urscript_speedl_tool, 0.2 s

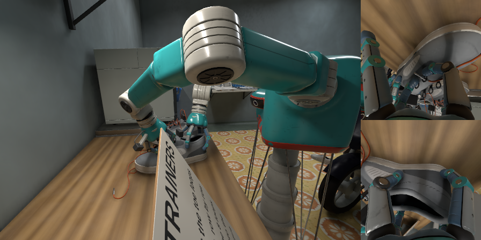R 42 306 629, -20 92 -34, 89 2 -45, 85, tips 0 -53 124, 56 0 123, 0 45 123, -57 0 124. L -62 284 559, 33 90 30, -87 41 -28, 13, tips 0 13 111, 96 0 109, 0 -14 111, -93 0 111. Base. Camera 364, -1 30 95, 100 3 0

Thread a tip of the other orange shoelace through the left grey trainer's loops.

speedl(in_tool([0.000, 0.000, 0.000, 0.00, 0.00, 0.00]), a=5) # right
rq_move(113) # right
set_thumb([0.000, 0.000, 0.000]) # right
set_index([0.000, 0.000, 0.000]) # right
set_middle([0.000, 0.002, 0.005]) # right
set_ring([0.000, 0.000, 0.000]) # right
speedl(in_tool([-0.008, 0.002, 0.000, 0.00, 0.00, 0.00]), a=5) # left
rq_move(229) # left
set_thumb([0.000, 0.000, 0.000]) # left
set_index([0.000, 0.000, 0.000]) # left
set_middle([0.000, 0.000, 0.000]) # left
set_ring([-0.005, 0.000, -0.004]) # left
set_base([0.000, 0.000, 0.00])
